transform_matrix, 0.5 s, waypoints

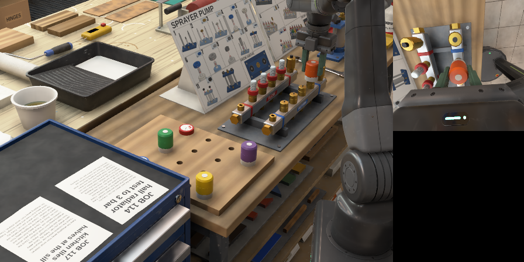R 221 -521 129, 0 0 -100, -92 38 0, 41. Base. Camera 230 1045 846, 19 -83 -53, -97 -22 0
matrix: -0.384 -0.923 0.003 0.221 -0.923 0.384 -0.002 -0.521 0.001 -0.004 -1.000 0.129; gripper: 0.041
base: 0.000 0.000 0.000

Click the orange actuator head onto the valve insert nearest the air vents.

matrix: -0.384 -0.923 0.003 0.221 -0.923 0.384 -0.003 -0.521 0.002 -0.004 -1.000 0.097; gripper: 0.031
